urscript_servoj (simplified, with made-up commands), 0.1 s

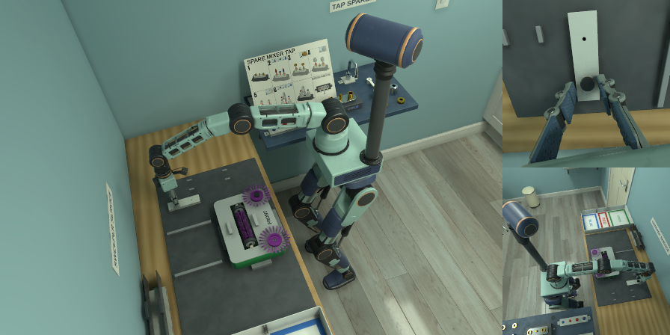R joints 8 72 2 40 -2 67 -16, 717 -82 51, 1 0 -100, -17 99 0, 38. Torso joints 380. Base. Camera 594 1131 1490, -13 -66 -74, -95 30 -10
servoj([0.1309, 1.2609, 0.0379, 0.6981, -0.0394, 1.1761, -0.2746])
rq_move(185)
set_torso([0.380])
set_base([0.000, 0.000, 0.0000])

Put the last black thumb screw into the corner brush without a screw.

rq_move(224)
set_base([0.000, 0.000, -0.0001])
